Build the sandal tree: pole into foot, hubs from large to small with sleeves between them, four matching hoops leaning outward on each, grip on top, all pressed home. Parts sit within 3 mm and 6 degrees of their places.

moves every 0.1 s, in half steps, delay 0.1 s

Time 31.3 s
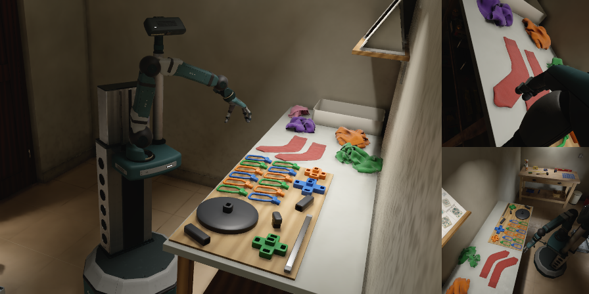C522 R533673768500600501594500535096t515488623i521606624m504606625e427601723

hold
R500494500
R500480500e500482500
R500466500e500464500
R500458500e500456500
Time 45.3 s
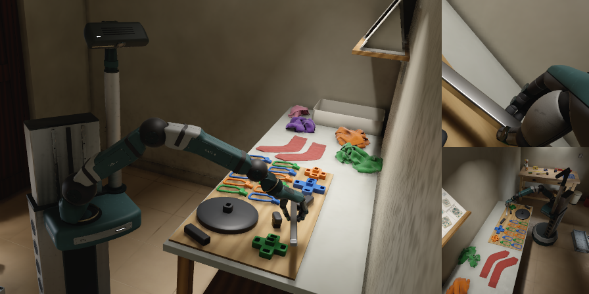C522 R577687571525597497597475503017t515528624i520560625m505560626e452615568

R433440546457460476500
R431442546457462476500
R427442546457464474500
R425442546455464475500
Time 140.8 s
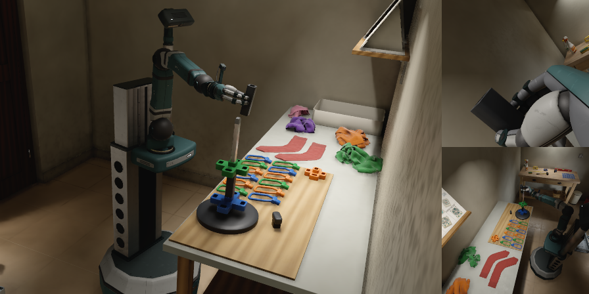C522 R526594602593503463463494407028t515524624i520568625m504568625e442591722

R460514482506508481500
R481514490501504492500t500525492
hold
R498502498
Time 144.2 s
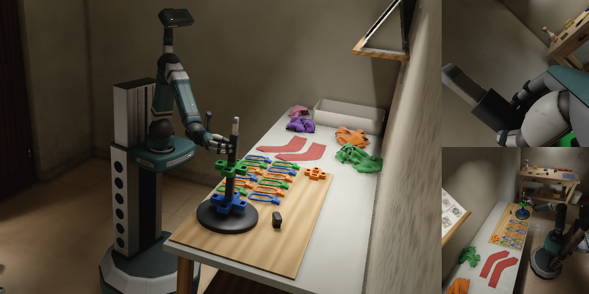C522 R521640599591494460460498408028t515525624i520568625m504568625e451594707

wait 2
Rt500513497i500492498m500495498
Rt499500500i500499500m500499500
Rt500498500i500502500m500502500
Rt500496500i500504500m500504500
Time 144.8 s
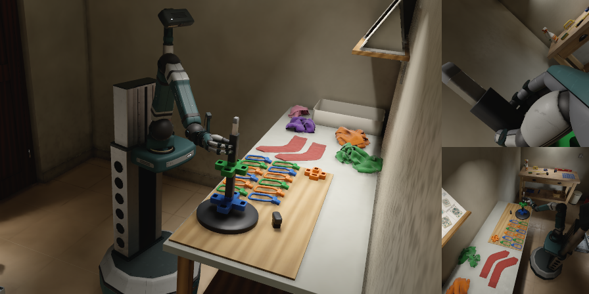C522 R521641599591494460460498408031t516523625i521569625m504568626e451594707

R500502500500500500500t499491500i500511500m500512500
Rt499491499i500511500
Rt500494500i500506501m500506500
Rt500498500i500501500
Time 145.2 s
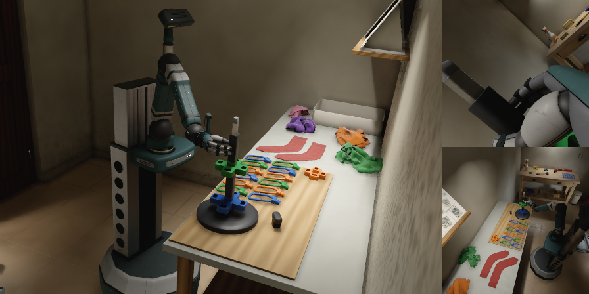C522 R521641599591495460460498408050t515515624i521579625m504579626e451594707

hold
Rt500501500
R500498500
R500496500
hold
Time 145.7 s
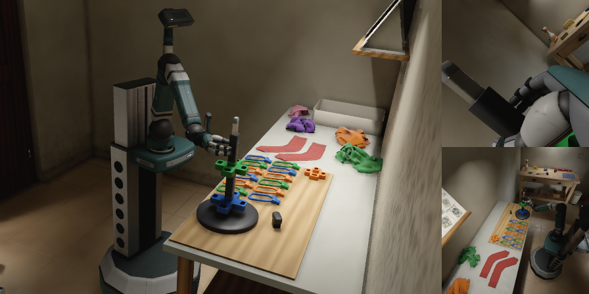C522 R521641599591495460460498408050t515514624i521579625m504580626e451594707

hold
R490500503500502500500
R473500513500504500500
R460502520500506500500
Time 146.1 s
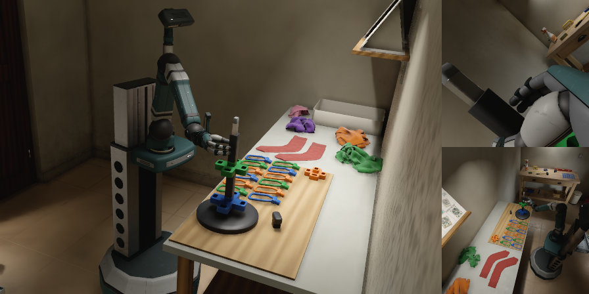C522 R518641600591495459459498409050t515514624i521579625m504580626e449593709

R456502521500506500500
R467502514
R485500506500502500500
hold
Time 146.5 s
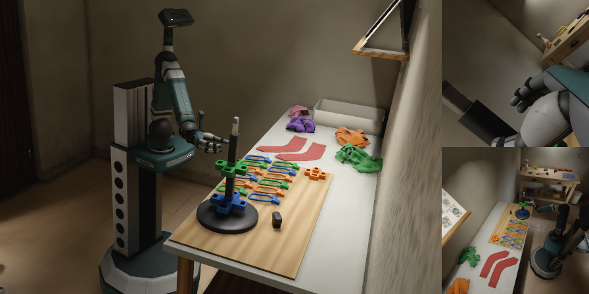C522 R511641603590495456456498410050t515514624i521579625m504580626e446592713

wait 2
Rt500497501i500504501m500495498
Rt500489501i498513501m501479487
Rt500480500i496518500m501467468
Rt500478498i495521498m502473458
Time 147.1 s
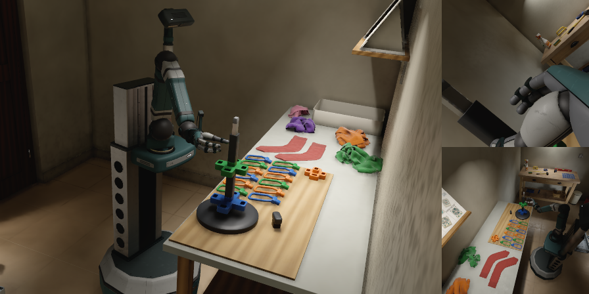C522 R511641603590495456456498410054t515508625i520588626m505565618e446592713

Rt500484498m501486467
Ri498507498m501496484
Rm500498493
Rm500500495
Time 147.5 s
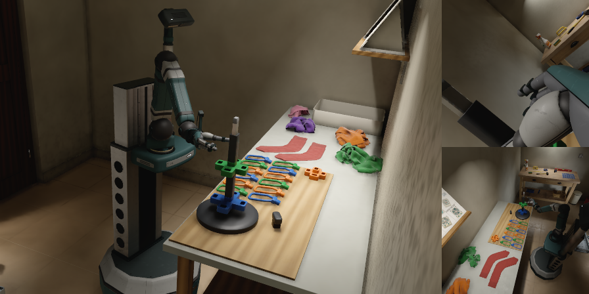C522 R511641603590495456456498410070t515488623i516604624m506543579e446592713

hold
hold
hold
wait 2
R502504520501498506500t500511501i500493500
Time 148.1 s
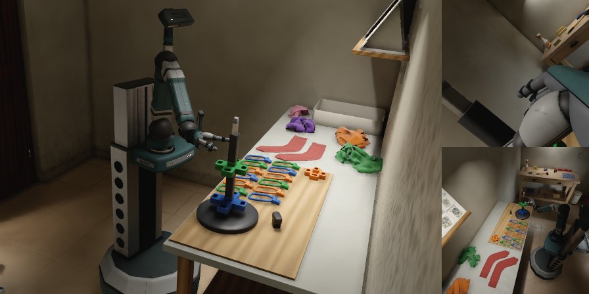C522 R511641603590495456456498410070t515488623i515602625m506544574e446592713

R507510544502496514500t500516501i500488500
R519518566501490524500t500515501i500488500
R537526579499486532500t500512500i500488500
R559534576498480534500t500513500i500487500
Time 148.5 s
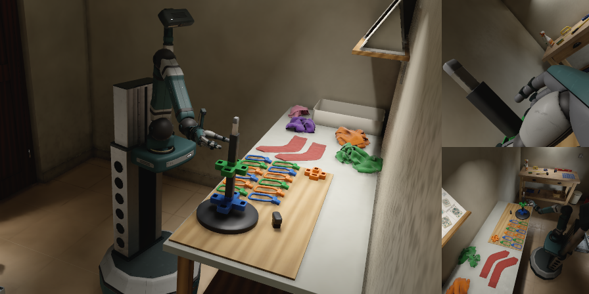C522 R516645616592510462463491408046t515505624i515588625m506544574e442591722

R576538566498476534500t500507500i500493500m500500499
R588540555496474535500i500497500m501500500
R596538548495474533500t500503500i500498500
R599536546495474531500
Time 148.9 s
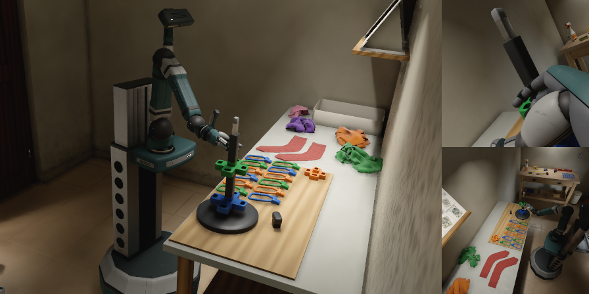C522 R533655629592532478483481403034t515513624i515580625m507544574e444591721

R599536546495472531500t500508499i500490499m500500499
R601536545493472529500t500501500i500499500m499500500
R601534545493472527500
R602534547493472527500
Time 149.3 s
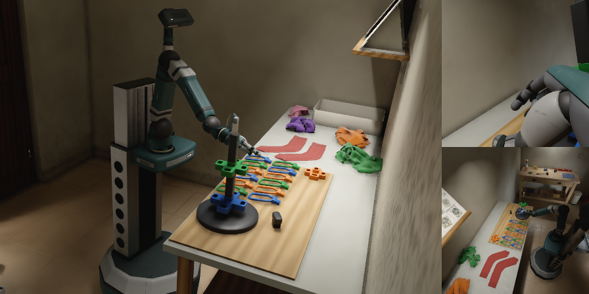C522 R554663639585552493507475403029t515516624i515577625m506544574e452593715

R600532550493474525500
R598532552493474525500
R596532554493472525500
R597530558491472525500
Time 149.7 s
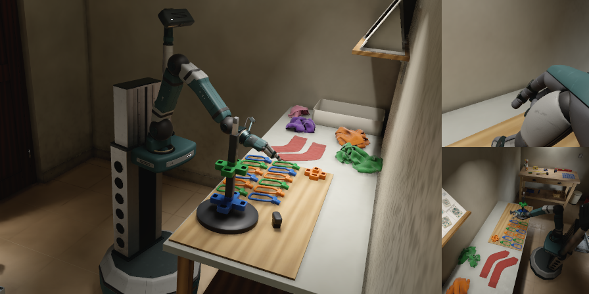C522 R574671650574567506531474409031t515515624i515578625m506544574e463596711

R595530560491472525500
R593532562492472523500
R592532566492472523500
R590532569490472523500
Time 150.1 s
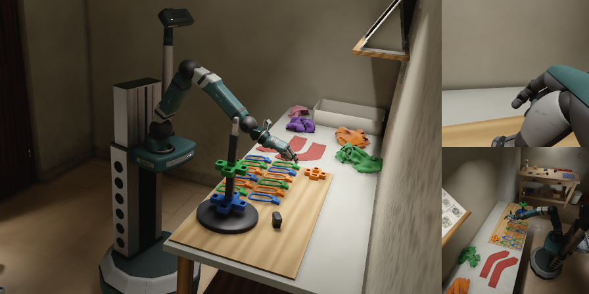C522 R593678663558580515554476419031t515515624i515578625m506544574e476601709

R588532571491470525500
R584532573491470525500
R583532578490470523500
R579534580490470523500
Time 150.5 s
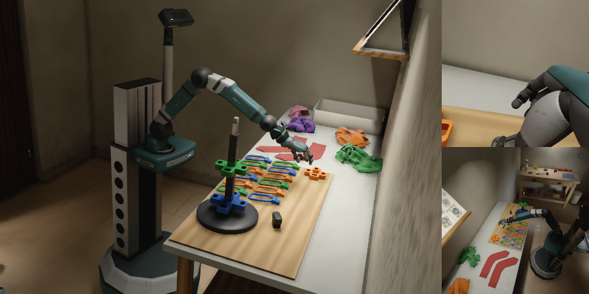C522 R610686679537591519575483436031t515515624i515578625m506544574e490609709

R577536580491470525500
R573538581489468525500
R565540579491470525500
R547540561494478519500
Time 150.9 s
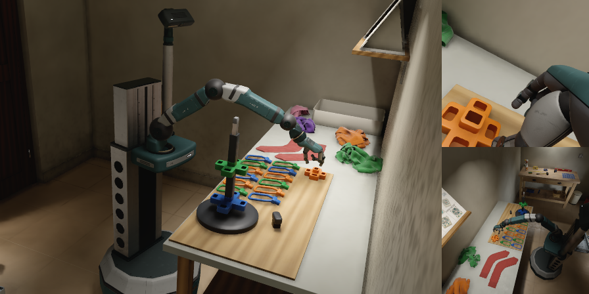C522 R625695696513598517590496456031t515515624i515578625m506544574e506624712

R528534539495484513500
R514518519
R505506508
hold
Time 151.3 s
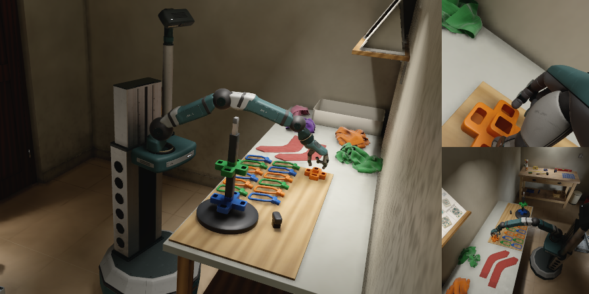C522 R629700701506598516593500462031t515515624i515578625m506544574e511631714

hold
R500512500500500500500t500505500i500495500
R500524500
R502524500
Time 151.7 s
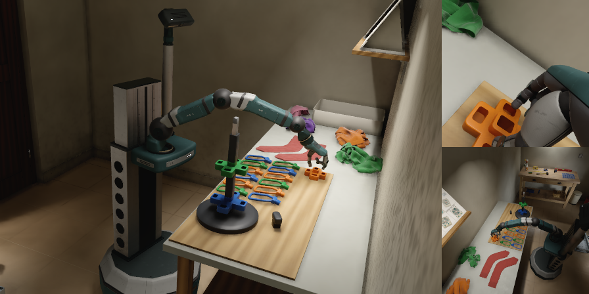C522 R629702701507598516593500462026t515519624i516575625m506544574e512631714

R500516500t500504500i500496500
R498508500t500504500i500496500
Rt500504500i500496500
Rt500504500i500496500
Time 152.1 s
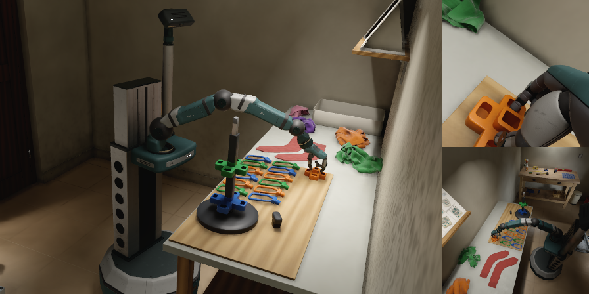C522 R629705701507598516593500462019t515523624i516571625m506544574e512632714

Rt500504500i500496500
Rt500505500i500496500
Rt499505500i499496500
Rt500502499i500498499
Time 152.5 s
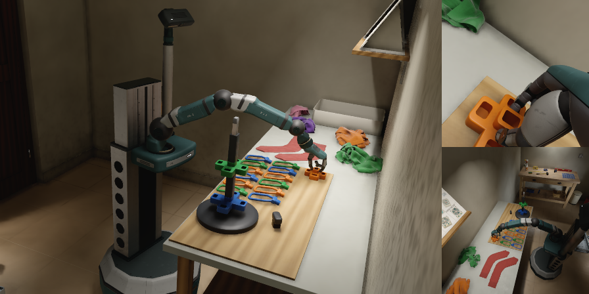C522 R629704701507598516593500462014t515527625i515568626m506544574e512632714

Rt501506498i501493498m500500498
R500500498508510497500t501511497i501488497m500500497
R498500496517522492500t501513497i501488497
R496500496523532487500i501488497m500500497
R494500497528536483500m500500497
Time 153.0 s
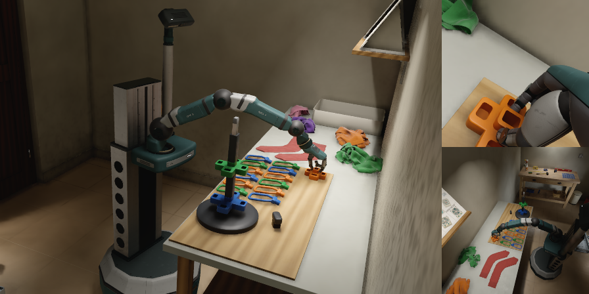C522 R629705701513596523588500452013t515527624i515566625m506544571e511630714

R494502497528536479500t502513497i502488497m500500497
R493504495530536477500m500500497
R491504495529534473500
R492504497527530471500m500500497
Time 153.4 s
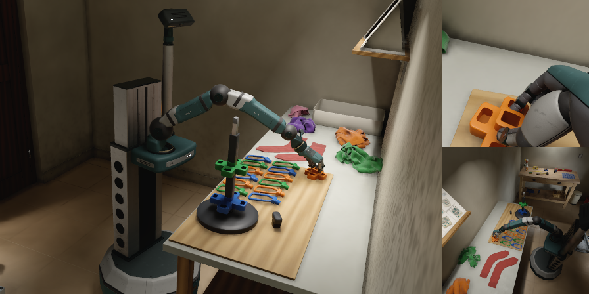C522 R628705701536586537571500430013t515528624i516566625m506544568e507624713

R494504499523524473500
R496504498518516478500m500500497
R496502498511510487500
hold
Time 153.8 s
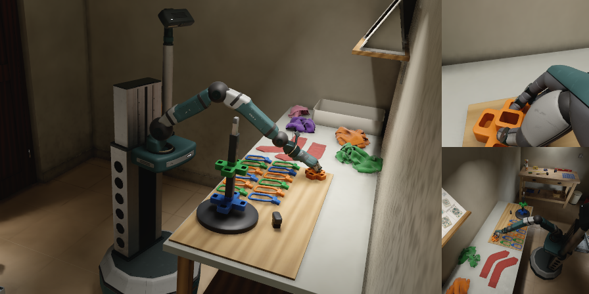C522 R628705701557571542560500420013t515528624i516567625m506544564e506623714

Rm500501499
hold
Rt501509498i501490498
Rt500503499i500497499
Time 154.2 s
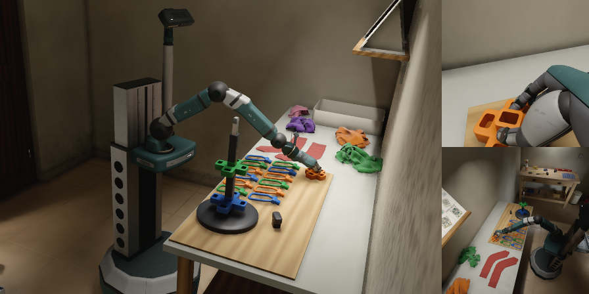C522 R628705701558570542559500419013t515528624i516567625m506545563e506623713

Rt500499500i500501500m500499501
Rt500497500i500503500
Rt500495500i500505500
Rt500489500i500510500m500499505
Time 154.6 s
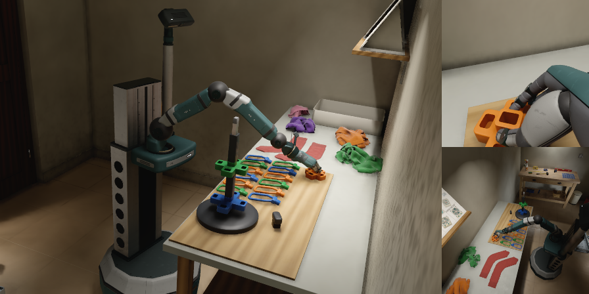C522 R628705701558570542559500419016t515525624i516569626m506544564e506623713

Rt500492500i500507500m500500506
Rm500500506
Rm500500505
Rm500500504
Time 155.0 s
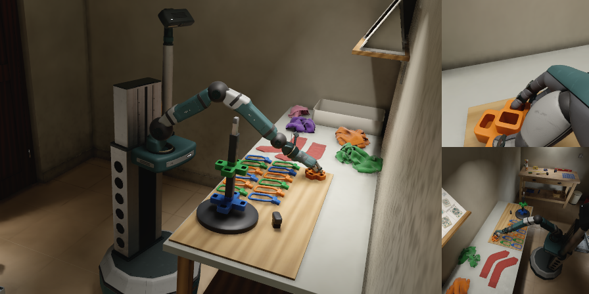C522 R628705701558570542559500419028t515517624i515577626m506543570e506623713

R500498500498498500500m500500503
R502498500493494507500
R504498502486488516500
R506496501480482522500
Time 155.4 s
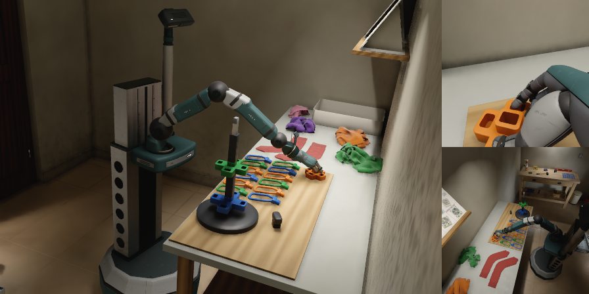C522 R628705701554574541562499421029t515516624i515577625m506543574e506623714

R506496501480480522500
R504496502482480520500
R502498502484482518500
R502498500491488511500
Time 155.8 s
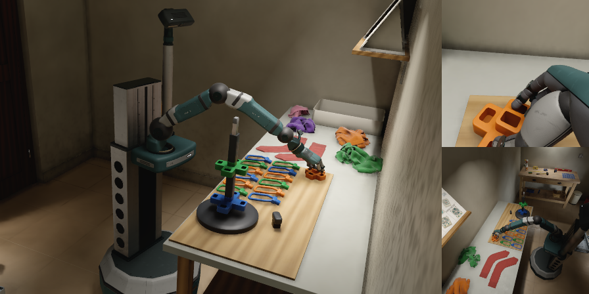C522 R628705701535586536573499431029t515516624i515577625m506543574e508625713

hold
R500500500500500500500
hold
R498500500502502500500t501505500i500495500
R496500498509510491500
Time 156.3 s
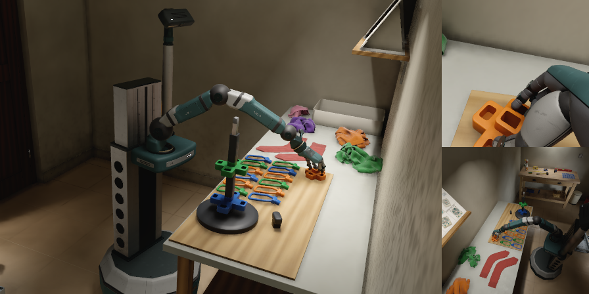C522 R628705701531588535575500433029t515516624i515577626m506543574e508626713

R496502496516518482500t500505500i499495500
R494502497520522478500t500504500i500495500
R494504497520520480500t500504500i500495500
R496502498513512489500t500504500i500494500
